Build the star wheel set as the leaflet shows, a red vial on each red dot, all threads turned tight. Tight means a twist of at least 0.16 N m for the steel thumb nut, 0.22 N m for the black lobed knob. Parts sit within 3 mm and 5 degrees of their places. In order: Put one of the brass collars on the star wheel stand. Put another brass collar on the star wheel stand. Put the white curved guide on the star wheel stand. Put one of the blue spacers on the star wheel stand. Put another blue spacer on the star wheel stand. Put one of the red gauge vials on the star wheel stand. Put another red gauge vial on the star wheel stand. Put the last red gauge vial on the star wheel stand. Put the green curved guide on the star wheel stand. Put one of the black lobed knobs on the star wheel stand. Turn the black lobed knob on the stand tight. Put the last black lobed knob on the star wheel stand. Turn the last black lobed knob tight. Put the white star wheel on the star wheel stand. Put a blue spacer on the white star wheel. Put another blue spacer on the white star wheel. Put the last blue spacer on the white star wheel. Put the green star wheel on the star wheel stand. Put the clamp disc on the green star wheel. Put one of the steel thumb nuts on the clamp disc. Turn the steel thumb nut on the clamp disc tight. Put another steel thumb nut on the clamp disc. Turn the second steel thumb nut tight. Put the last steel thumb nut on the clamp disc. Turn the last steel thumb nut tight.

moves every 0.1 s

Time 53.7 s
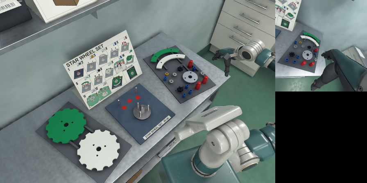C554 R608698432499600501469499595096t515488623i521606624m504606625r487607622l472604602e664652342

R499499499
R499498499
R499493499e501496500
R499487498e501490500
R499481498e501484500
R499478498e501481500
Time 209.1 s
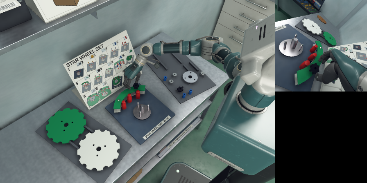C554 R492738432494600498425494434043t514518624i524576626m506575626r490540566l478539559e590672435

Rt501501500
R502499497
R507499493t502501500
R511499489
R511499484
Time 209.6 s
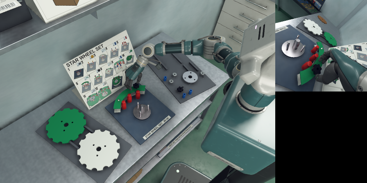C554 R495738430494600498425494434045t512515624i524576626m506575626r490540566l478539559e592672435

R507500481t505503500
R500500481t506506500
R493500482t505508500
R487499485t502510499
R483499490t499511499
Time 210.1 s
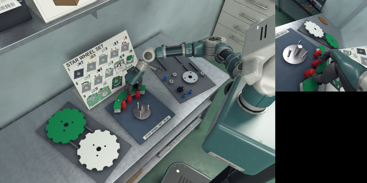C554 R493738422495600498425495434044t522516625i524576626m506575626r490540566l478539559e593672435

R482499498t496510499
R482499505t493507499
R488500512t492502500
R494500516t492498500
R502500516t493495500
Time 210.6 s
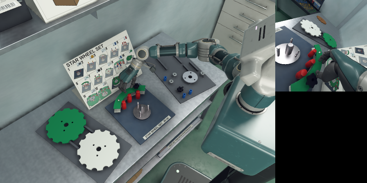C554 R487738426494600498425494434033t515528623i524576626m506575626r490540566l478539559e586674434

R508500515t495492501
R514500511t497490501
R517500506t500489501e512495504
R518501499t502490501
R516500493t505492501
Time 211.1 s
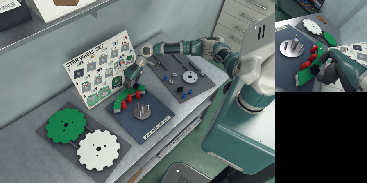C554 R493738431494600498425494434044t508517624i524576626m506575626r490540566l478539559e591672435

R512500486t507495501
R507500482t508499501
R500500482t508502501
R494500483t506505500
R488500485t504508500
